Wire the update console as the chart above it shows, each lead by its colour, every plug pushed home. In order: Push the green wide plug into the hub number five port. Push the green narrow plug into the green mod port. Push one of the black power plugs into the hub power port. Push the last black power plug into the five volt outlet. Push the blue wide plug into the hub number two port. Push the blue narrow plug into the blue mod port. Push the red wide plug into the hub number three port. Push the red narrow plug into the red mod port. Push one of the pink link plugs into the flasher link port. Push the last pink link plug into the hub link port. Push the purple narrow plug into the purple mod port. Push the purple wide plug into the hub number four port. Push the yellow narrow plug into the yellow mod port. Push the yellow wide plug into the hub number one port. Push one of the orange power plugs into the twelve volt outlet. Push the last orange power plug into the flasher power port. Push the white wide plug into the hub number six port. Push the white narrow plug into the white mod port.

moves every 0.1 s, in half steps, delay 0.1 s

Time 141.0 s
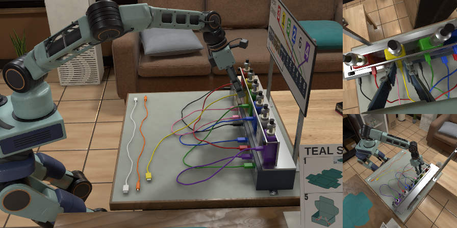C531 R555671576543590500500500400024e450591535

R489486500
R477470499
R452458491500504500500
R429456483500512500500
R408464472500524500500e424420495
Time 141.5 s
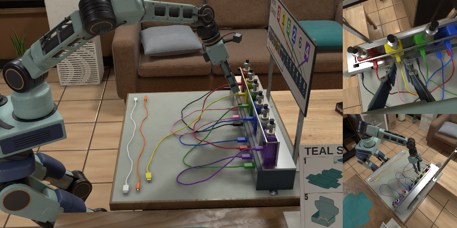C531 R546663574543590498496500400024e442582532

R396480463500532500500
R394496452499538502500
R396508442499542502500
R409518432501544503500
R416526422501546503500
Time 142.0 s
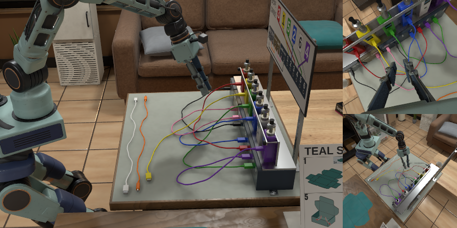C531 R519663561541590484462501407024e420563534

R427532415500548504500
R434534414498550504500e476490496
R441536413499548502500e485496489
R438538409499548502500e487500479
R438536409499548502500e490502476
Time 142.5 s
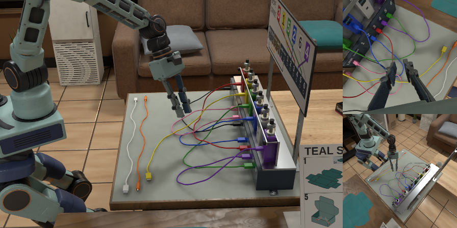C531 R500672538529590468426501433024e412560533

R440536410499546502500e492508466
R438540409499546502500e492508466
R439540412500542500500e494514458
R442540415500538500500e494514458
R447542424499532502500e496518457
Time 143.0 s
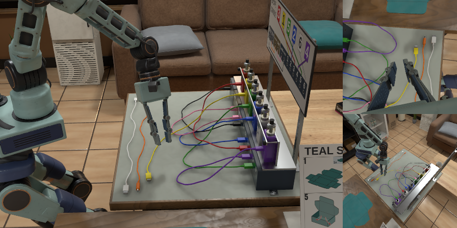C531 R484682513514591460405501468024e410562523

R458540439499524502500e500522454
R466538451500518500500
R477528467500512500500
R485522479e502514479
R493510491498502499500e501510483
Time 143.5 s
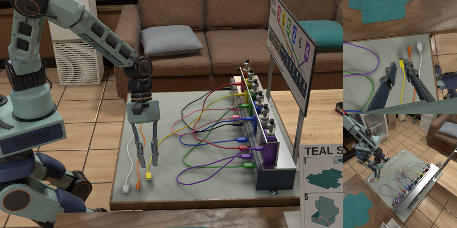C531 R476691502508591458402500482024e410567514

R497504497e500504494
hold
hold
R501516503499508502500
R500532506499516502500e531530478
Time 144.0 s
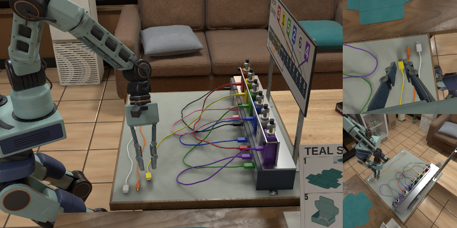C531 R475693501507590458401500485024e411568512

R500536506e526534470
R499528502500504500500e515526474
R500520500
R502514501
hold
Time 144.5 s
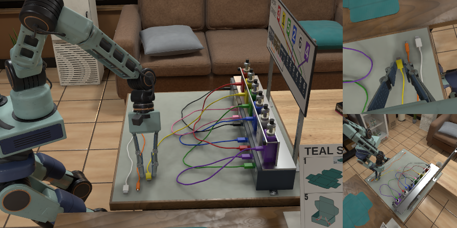C531 R476700502504590457400500490024e416575507

R499506502
R499506502502500501490
R499506502502500501490
R499506502502500501490
R497504501500500500483
hold
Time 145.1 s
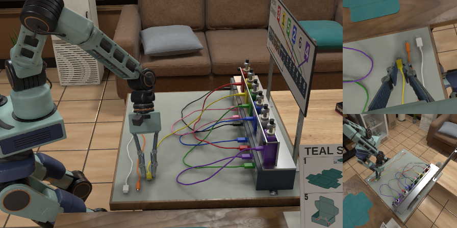C531 R476700502505590457400500490016e416575507

hold
hold
hold
R503486503
R510468508502498501500
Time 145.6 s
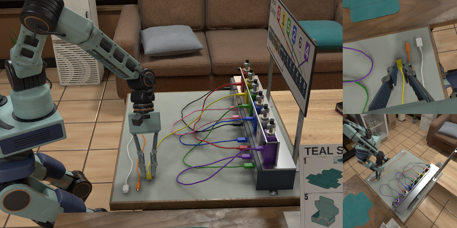C531 R476700502505590457400500490016e416574508

R525444519502484501500
R539434531500470500500
R551442543500460500500
R560458549500456500500
R561474547500454500500
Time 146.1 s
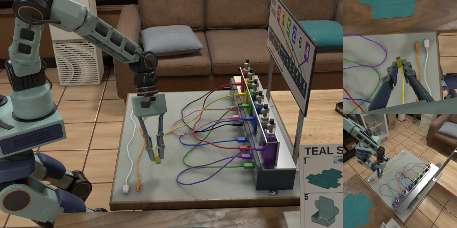C531 R485685510514591460406500467016e411569512

R561482545500452500500
R558486544500452500500
R557488541501452498500
R557488541501452498500
R557488539501452498500
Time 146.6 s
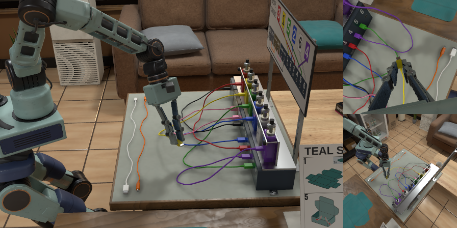C531 R501681522530591470429499429016e414572509

R560490538501452498500
R561492536501452498500
R568496535500452500500
R571504532500454500500
R580518527501454498500
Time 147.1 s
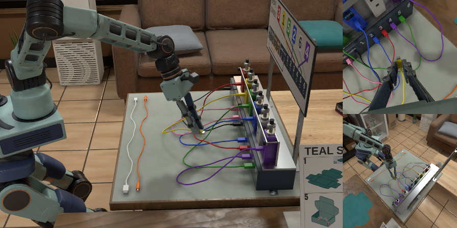C531 R518679532539591485466499406016e422582503

R586530523501454498500
R585540525499462497500
R578542532499472497500
R560534538499486497500
R543526537
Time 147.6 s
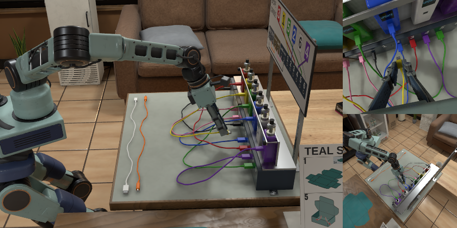C531 R540688540542591499500499400016e437599502

R528520531501500498500
R518512520
R509506510
hold
hold
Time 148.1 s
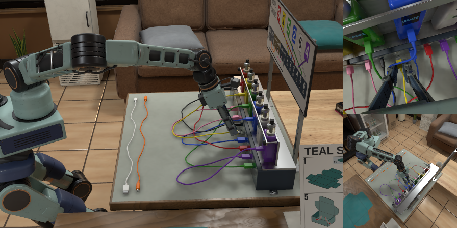C531 R546692545543590500500500400016e442603506

hold
R502498501
R506498502
R508500501
R508500501
R509500499
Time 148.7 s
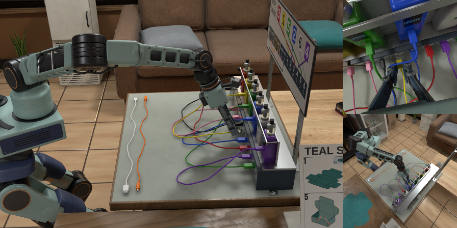C531 R547691546543590500500500400016e443603506

R513500501
R519500501
R523500501
R524500499499498497500
R524500499
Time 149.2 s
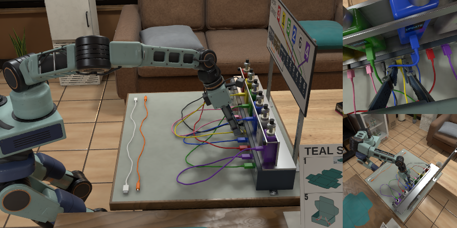C531 R550691546541591500500499400016e445606508

R517500501
hold
hold
R509500499
R502500501500500496510
R500500500502500496508
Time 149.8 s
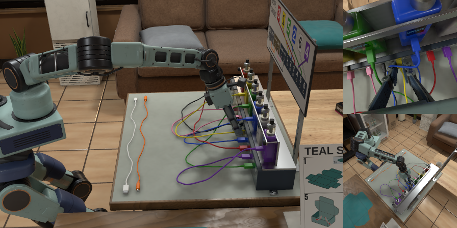C531 R550691546542591499501499400016e445605508

hold
hold
R499498502
R493482501
R485460500
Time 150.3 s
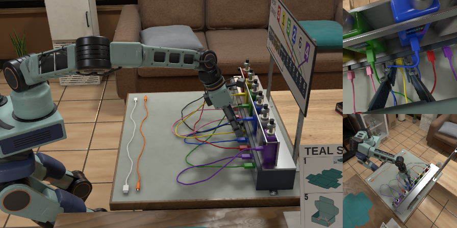C531 R550691546543590500501500400024e444604507

R471432503500492500500
R454416507498482499494
R429422520500472500500
R409442536501464503500
R399470549499456502500
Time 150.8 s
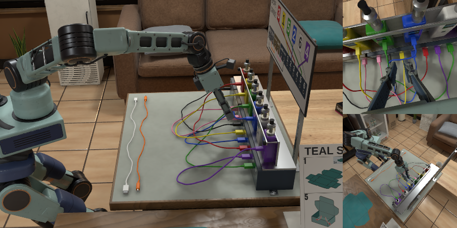C531 R537673549543590506516499401018e430592501

R396494563499452502500
R401508576502450501500
R412514581501448503500e484522470
R421518586501448503500e503532477
R426520589501448503500e514534486
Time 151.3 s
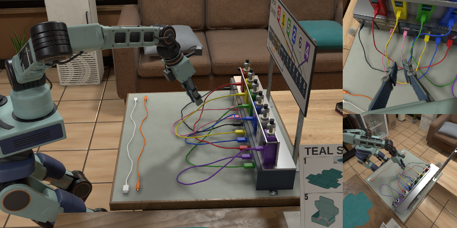C531 R511672568536590523557499418018e422593493

R427520591501446503500e523534492
R431520588502448501500e530532502
R431522588502450501500e536532506
R427522593502448501500e543532516
R426522595499450502500e550530525
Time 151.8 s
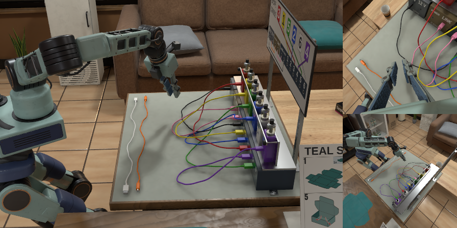C531 R492678592521590537589499454018e431601495

R426524595499452502500
R428528589500456500500
R434532581502462501500
R445536570502470501500e539502547
R458538554500478500500e531492545
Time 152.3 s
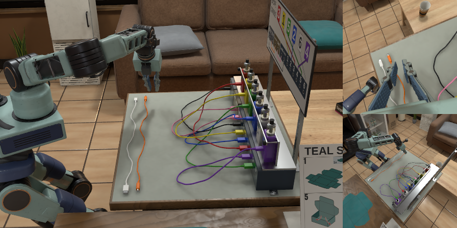C531 R473686616504591542600499493018e444605506

R469532537500486500500e523498533
R482522523502494501500
R491510511502498501500
hold
hold
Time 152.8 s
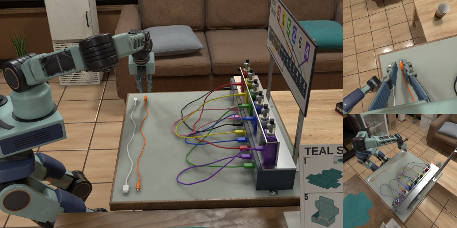C531 R467692623500591542600499502018e448605512

hold
R502510496
R501518492500502500500
R501520492500504500500
R500520494500506500500
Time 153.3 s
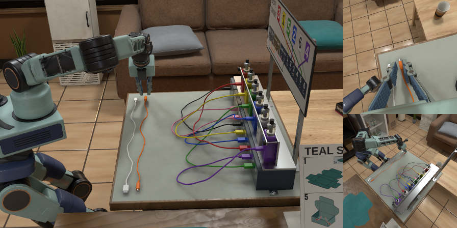C531 R468695622500591543600500500018e448606511

R500524494
R499524497
R500520500
R500514500
R502508501
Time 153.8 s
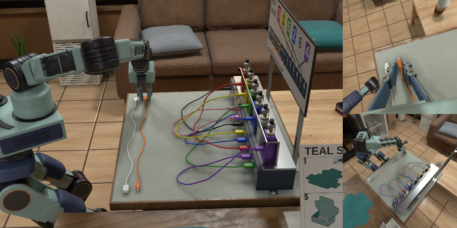C531 R467700621501591542600500499018e448607512

hold
R502504501500500500491
R502504501500500500491
R500504500500500500492
R500504500498500499495
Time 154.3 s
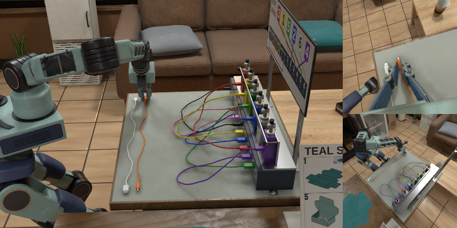C531 R468700621501590543600500499010e448607511

R500504500498500499495
R500504500500500500495
hold
hold
R507484499
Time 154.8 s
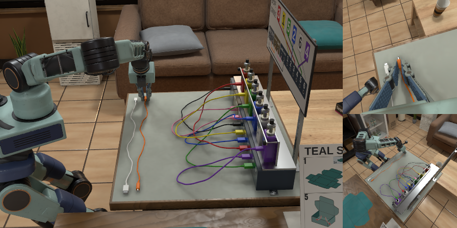C531 R468700621501590543600500499010e448607511

R517462496498502499500
R537442494500518500500
R554438490500534500500
R573448487500544500500e481458505
R579468487500550500500
